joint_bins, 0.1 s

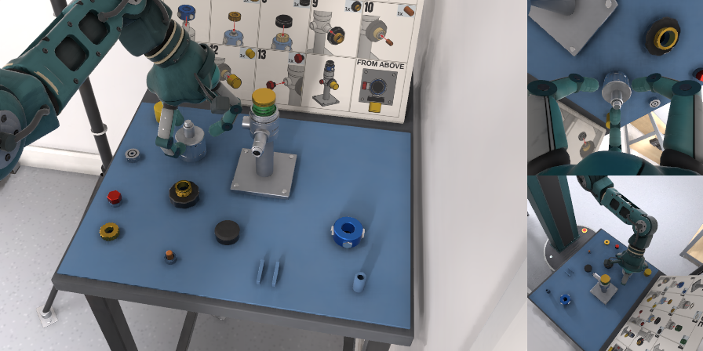R joints 5 32 60 -36 -76 -112, 579 -106 34, 0 0 -100, -36 93 0, 53, tips 0 -35 140, 30 17 140, -30 18 140. Torso joints 767. Base. Camera 14 -358 613, 65 16 -74, 23 -97 -1

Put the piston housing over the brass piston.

128 129 123 127 131 131 92 128 128 128 128 128 128 128 128 128 128 128 128 128
